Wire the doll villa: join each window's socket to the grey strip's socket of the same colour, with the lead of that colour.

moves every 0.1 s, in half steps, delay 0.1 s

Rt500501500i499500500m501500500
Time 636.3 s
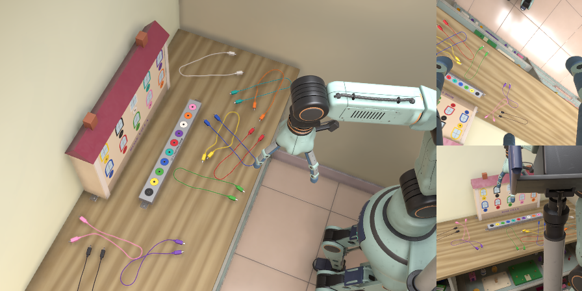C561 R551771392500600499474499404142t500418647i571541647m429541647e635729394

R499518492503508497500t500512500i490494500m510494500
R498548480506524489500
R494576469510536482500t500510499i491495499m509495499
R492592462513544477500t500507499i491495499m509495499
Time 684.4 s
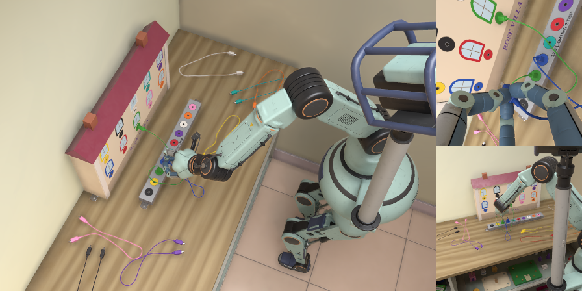C561 R466859432439567543554574461002t500494642i511502644m489502644e562757428

R413510442502482504500
R407532468502482504500m535488472
R409552501502482504500
R417564523502482504500i465488472
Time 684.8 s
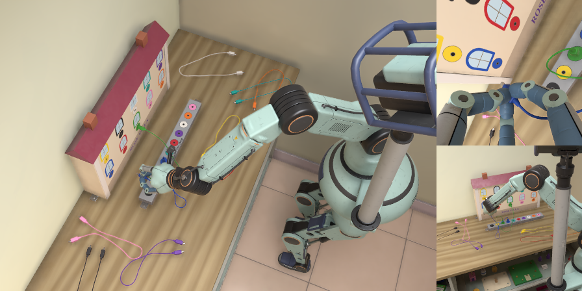C561 R447865423433565536557576469002t500494642i511502644m489502644e552770425

R432564530500484503500
R444554527500488503500t500514491
R458540523500492503500
R470530517500494503500i465488471
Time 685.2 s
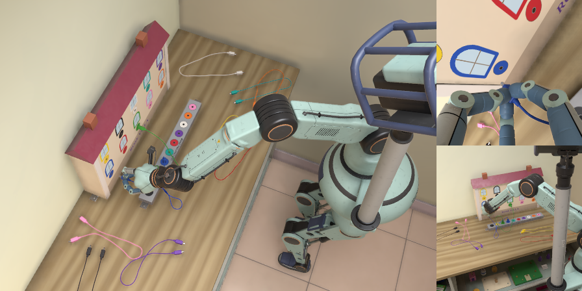C561 R434876428429564530559577475002t500494642i511502644m489502644e545783428

R484516510m535489471
hold
hold
hold
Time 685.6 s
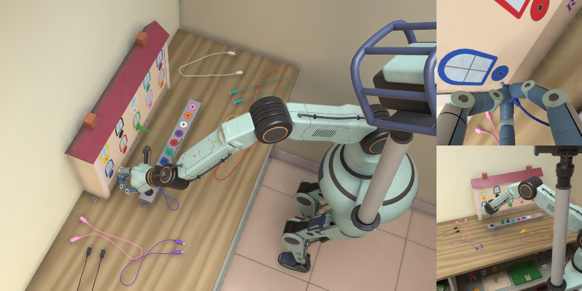C561 R432878429428563529558578476002t500494642i511502644m489502644e543786429

R494508508
R489512514500500503500t500513492m536488471
R488510511
R488502505i464489470
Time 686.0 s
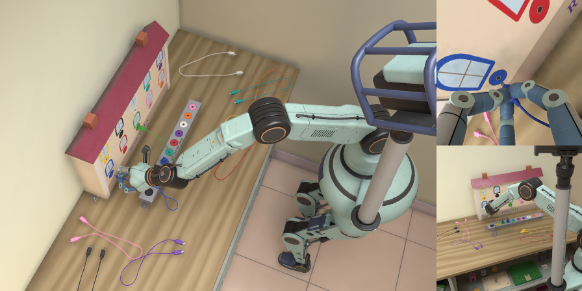C561 R431880431427562529558578476002t500494642i511502644m489502644e543788429

R492498504
R495500503
R493500502m536489470
R493500502
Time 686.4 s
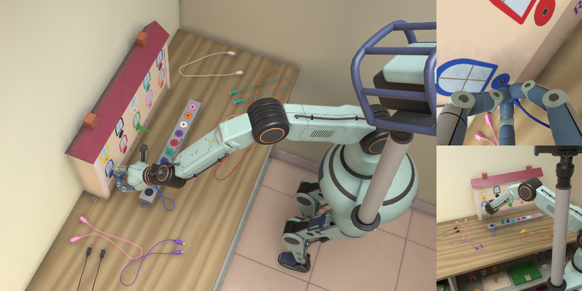C561 R429880432427562529557578476002t500494642i511502644m489503644e542790430

R493500502t500512492
R492500504i464489471m536489471
R491502505i465489472m535489472
R488502505
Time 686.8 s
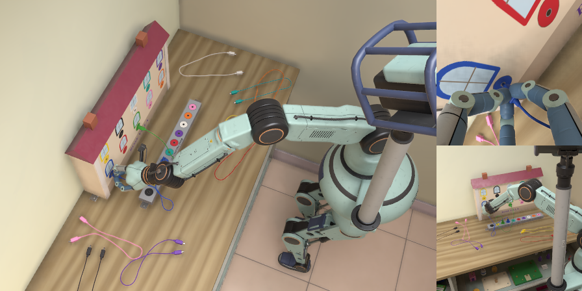C561 R427880432427562529557578476002t500495642i511503645m489503644e541791430

R485502506t500511493
R484502507
R484504507
R481504508
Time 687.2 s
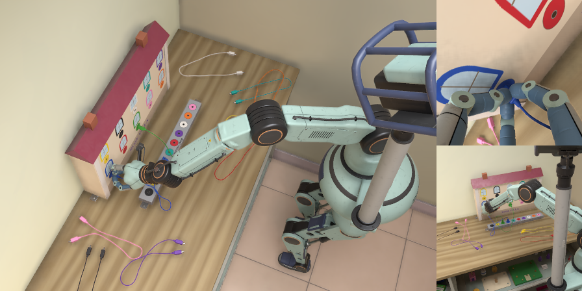C561 R426880433427562529557578476002t500495642i511503645m489503644e541792430

Rt500516489i468484474m532484474
hold
Rt500515489
hold
Rt500511492i475487482m525487482
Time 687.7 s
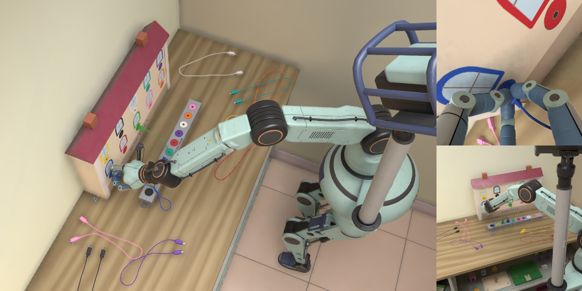C561 R426880433428562529558578476002t500496641i511504645m490504644e541793430

R492504504t500504498i490495495m509495495
R500502500t500499500i501500500m499500500
R501502498500500500500t500497500i502502500m498502500
R503502500t500495500i504502500m497502500
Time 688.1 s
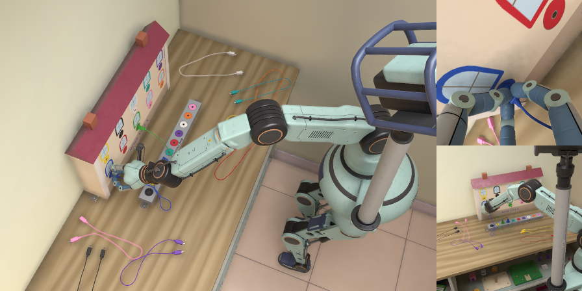C561 R426880433428562529558578476006t500494642i513504645m487504645e541791430

Rt500490503i505505501m495505501
Rt500489504i505506501m495506501
R504498498i503504501
R509494495t500495502m499502501
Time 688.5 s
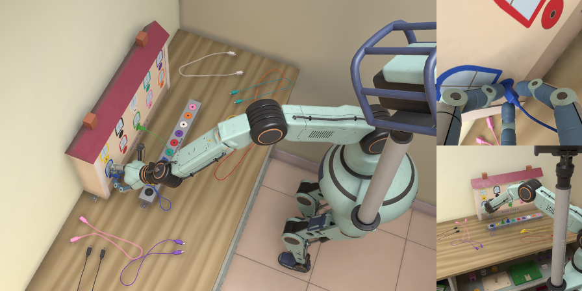C561 R427880433428562529558578476021t500484645i517509646m483509646e541791430

R523488491
R537482489500502500500t500498501
R544482490493510499500
R543484491486520499500
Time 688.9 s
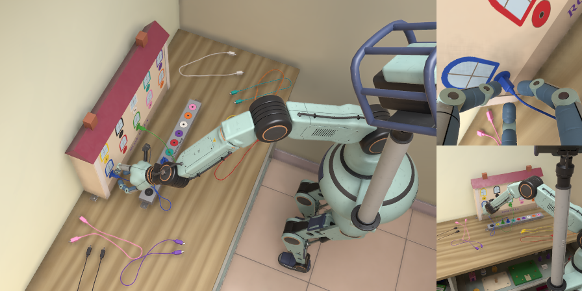C561 R434877431428563530557578473024t500480646i518510646m482510647e544783429

R539486493478532498500
R534486497471544497500
R536488501468552497500
R537488502467556499500
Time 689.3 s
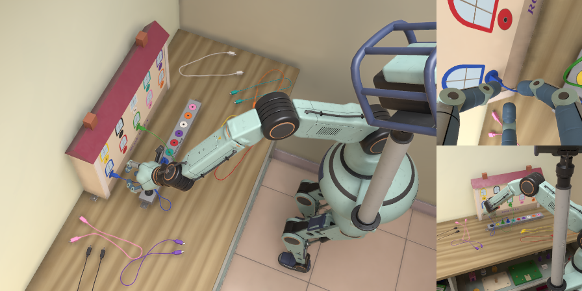C561 R442874430439570537545569443025t500480646i518510646m482510647e547778427

R539490506467558499500
R538490508467560499500
R538490510470560499500
R537492512470560499500
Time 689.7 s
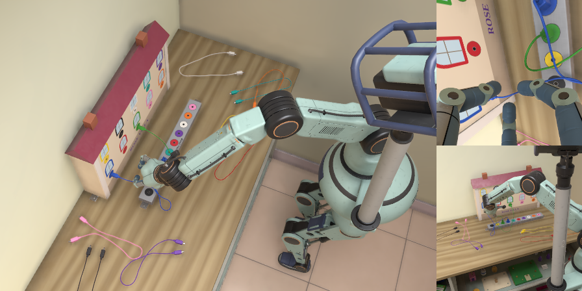C561 R451872432457580541513551415025t500480646i518510646m482510647e549776427

R537494515472560500500
R536494516473560501500
R536496519474560500500
R535496521474562500500
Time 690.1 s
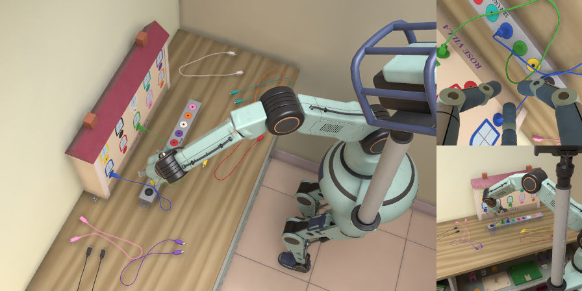C561 R460871435475589539472532410025t500480646i518510646m482510647e549774430

R534498522476562498500
R534500525476562498500
R534500525478562498500
R534500525478562498500
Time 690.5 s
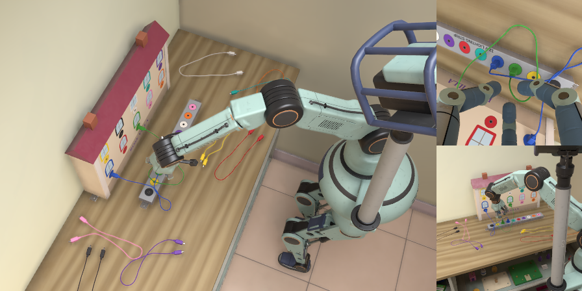C561 R467871439490594531437519424025t500480646i518510646m482510647e549773433

R533502527478562498500
R531504528480562496500
R531504528481564495500
R533504529481564495500
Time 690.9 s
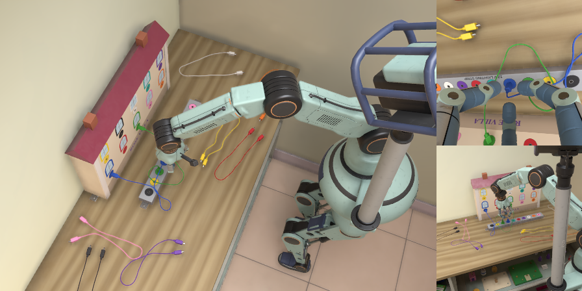C561 R475872445505599516407511465025t500480646i518510646m482510647e549772442

R532506531481562495500
R532506531479562494500
R530508530481564492500
R530508530481564492500
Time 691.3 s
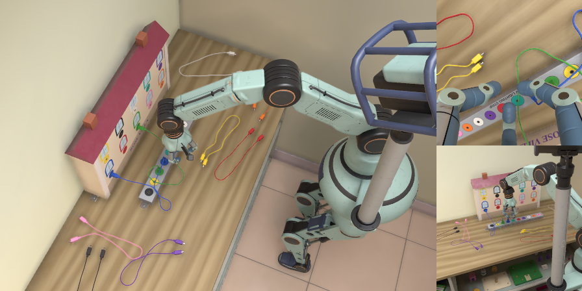C561 R482873451513599497401513510025t500480646i518510646m482510647e550771450

R530510532481564492500
R530510532482562490500
R530512532480562489500
R529512531480562489500
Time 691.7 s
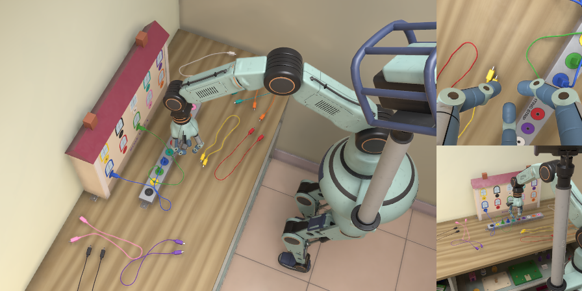C561 R488875457513596476418524551025t500480646i518510646m482510647e552769460

R529514531480562489500
R529516531480562489500
R527518533479562488500
R527518533477560487500
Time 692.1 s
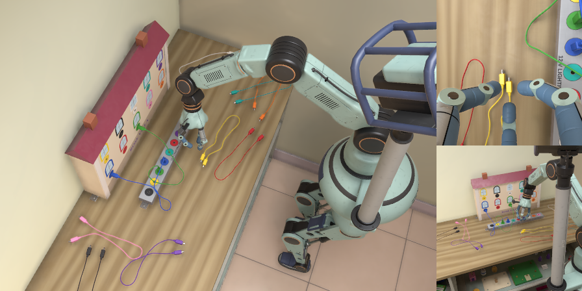C561 R494878464506590457452540578025t500480646i518510646m482510647e555769469

R529522531477560487500
R527524530477560487500
R524526525477558487500
R521528522477554487500
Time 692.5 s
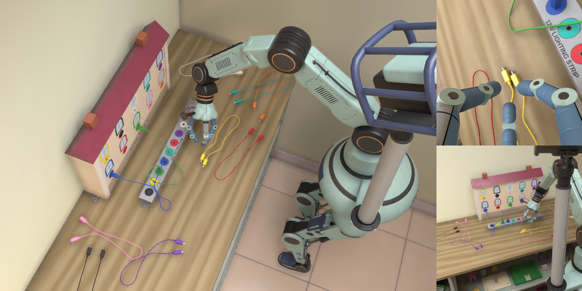C561 R499883470492581442494557582025t500480646i518510646m482510647e558770479

R517528517480546489500
R512526510484538492500
R506526502487528494500
R503526500491520495500
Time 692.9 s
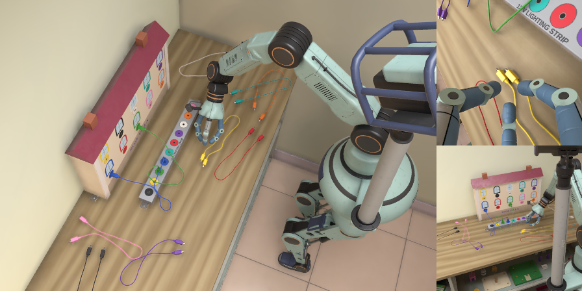C561 R501888472480575437519566572025t500480646i518510646m482510647e559773483

hold
R500504500498502499500
hold
hold
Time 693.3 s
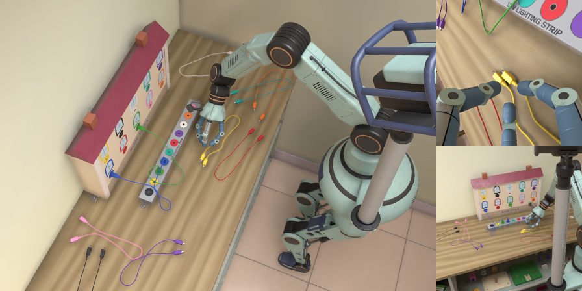C561 R501891472477573436525568569025t500480646i518510646m482510647e559775485

R491510482
R484520466502498501500
R484526463
R487526471499498502500
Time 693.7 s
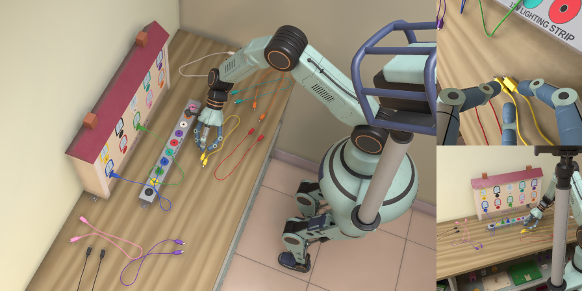C561 R499894467478573436524568569025t500480646i518510646m482510647e557776484

R494524482
R496520492
R498512496
hold
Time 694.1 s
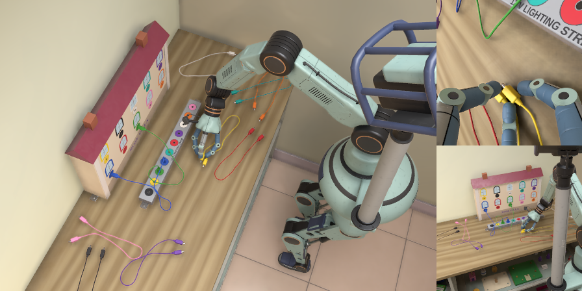C561 R498898464478573435523569569024t500480646i518510646m483509646e554781482

hold
hold
R500502500t500505500i492496500m504499500
R501504498
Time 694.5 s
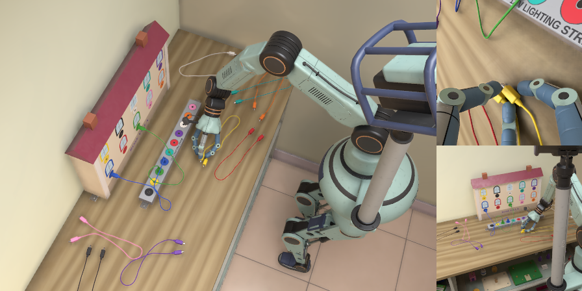C561 R498899464478573435523568569022t500481647i517509646m484509646e554781482

R503504500t500505500i496498500m504498500
R503502500t500505500i496498500m504499500
Rt500503499i496498498m503499499
R501498498t500511494i484491491m514493492
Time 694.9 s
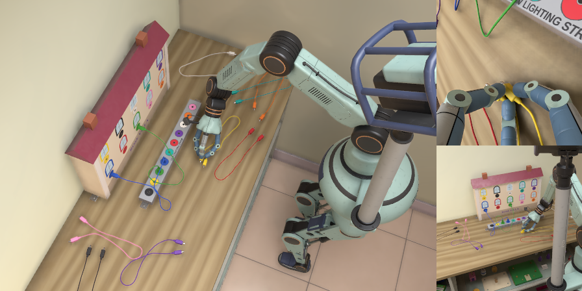C561 R499899464478573435523568569011t500487646i512506647m487506646e554781482

R501492498t500519489i473485481m525487483
R501484498t500519488i472486479m527486480
R500478500t500513492i474489482m525489483
R500474500t500511493i475490483m524490484
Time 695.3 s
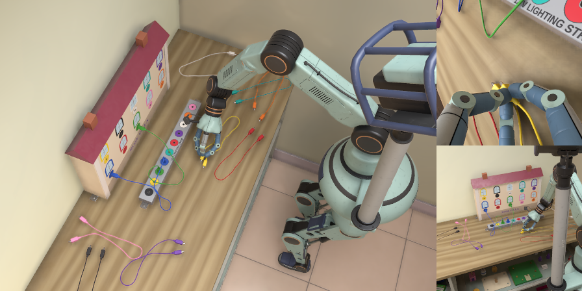C561 R499897464478573435523568569002t500495642i510502645m488502645e554779482

R500482500t500510494i476490484m524491485
Ri477491484m523491485
Rt500509495i477491485m523492486
Rm522492487
R498496499503498500500t500512493i475490482m525490484
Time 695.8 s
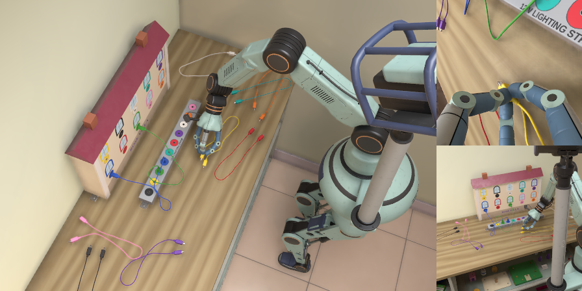C561 R499894464478573435523568569002t500495642i510501645m488502645e556777481

R494472495514494501500t500517487i468486473m532486475
R489444488527490502500t500518487i467485472m533486474
R478424477540484502500
R465414464548480501500
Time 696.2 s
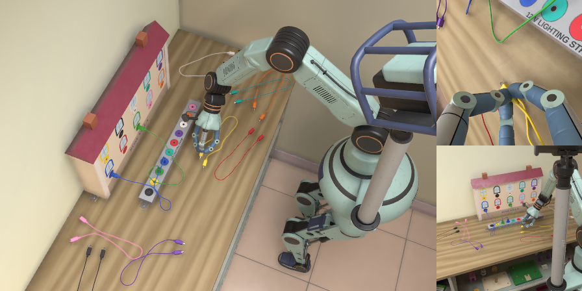C561 R498888463480579442520561577001t500496642i510501645m488502645e558770477

R453412454553480502500m533486474
R445420447553480505500i467486472
R437432444552480503500
R432448442552480503500
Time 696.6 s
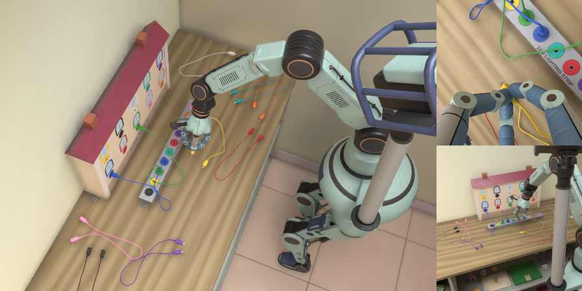C561 R487868453484596477504524597001t500496642i510501645m488502645e564755455

R423468437553480502500
R416488432554480503500
R414516435556478504500
R417540440556478504500
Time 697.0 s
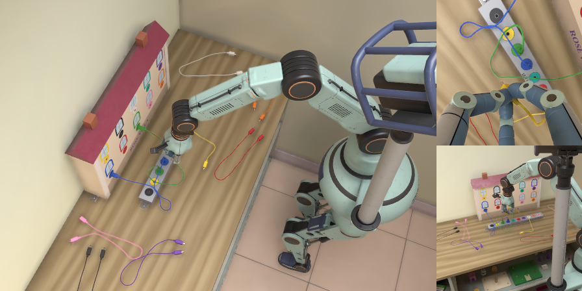C561 R470863440483598513489485598001t500496642i510501645m488502645e555763439

R427558453553480505500
R437568467550482505500
R453570482543484504500
R465566492534486502500
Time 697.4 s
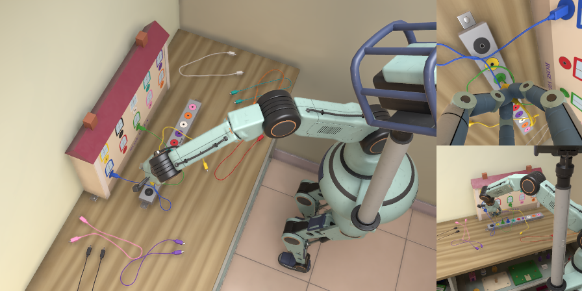C561 R457873431478588542478454586001t500496642i510501645m488502645e546781427

R477552499524490502500
R486542504516494500500
R498530506507496501500
R511520506
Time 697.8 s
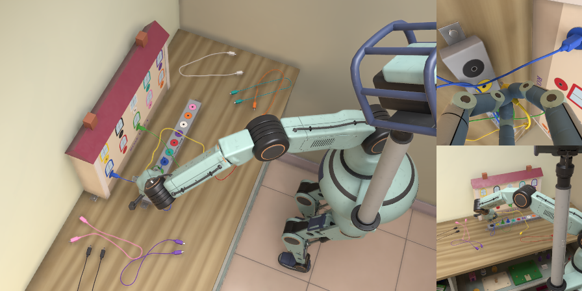C561 R450884431473578557472437573001t500496642i510501645m488502645e541798420

R519508508
R524504509
R522500508
R518500507
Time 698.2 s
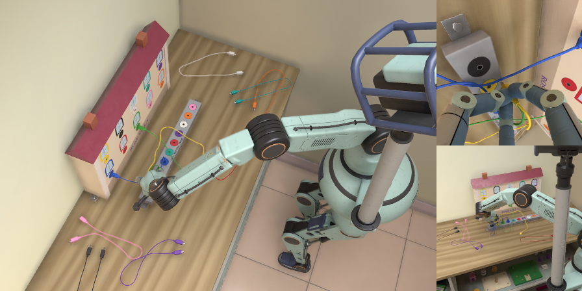C561 R454886432472578557472437572001t500496642i510501645m488502645e543793421

R510500503
hold
hold
R500500500
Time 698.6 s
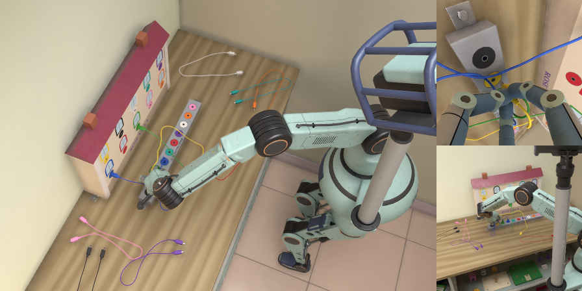C561 R456886433472578557472437573001t500496642i510501645m488502645e543791421

hold
R506504499500500497500
R511508499497500495500
R508510499
R502510501
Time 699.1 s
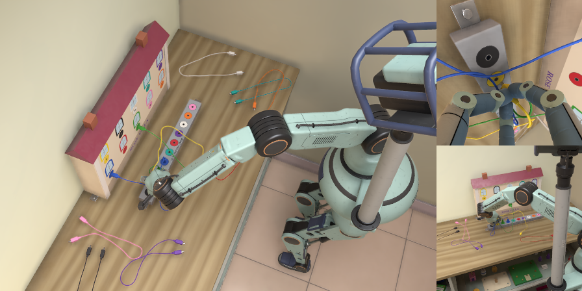C561 R458887433474579556471439573001t500496642i510501645m488502645e543791421

R500510500
R500506500
R500506500
R500506500
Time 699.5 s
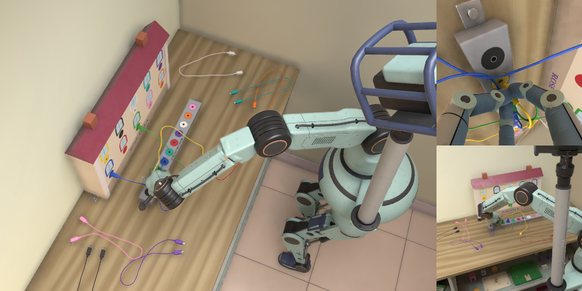C561 R458889433474579555471439573001t500496642i510501645m488502645e543792421

R499508502
R499510502
R499514502
R499516502
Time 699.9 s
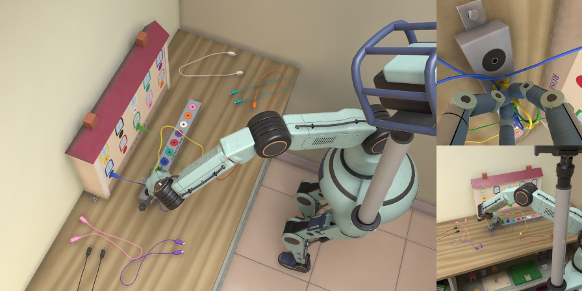C561 R458890433474579555471439573001t500497642i510501645m488502645e542793421

R500516503
R499520504
R499524504
R499522504
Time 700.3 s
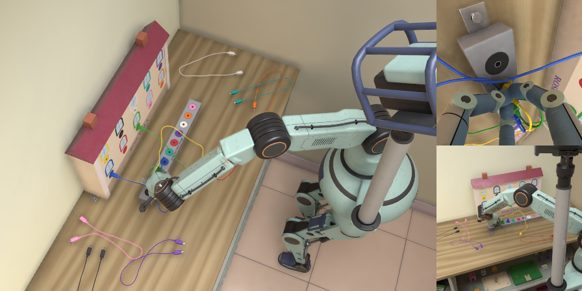C561 R457892432474579555471439573000t500497641i509502645m488503645e542794421

R501522506
hold
hold
R499510504t500513491i470486476m530486477
R500500503t500501499i484494489m517493490
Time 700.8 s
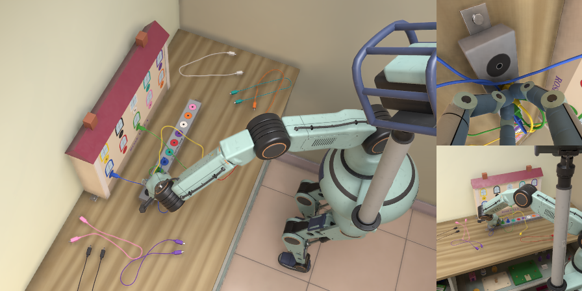C561 R458892432473579556471438573000t500498641i509502645m488503645e542795421

R500498503t500487504i501504499m500503499
R500498503t500483505i508508502m494507502
R500498500t500483505i509509502m493508502
R500496500t500491503i508509502m494509503
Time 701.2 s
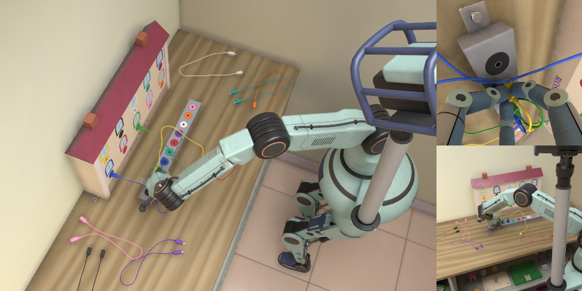C561 R458891433474579556471439573015t500484645i514506646m485506645e542794421

R501496498t500494502i503504501m497503501
R502494494i500501500m500501500
R503486490t500496501i499499500m501499500
R504478488
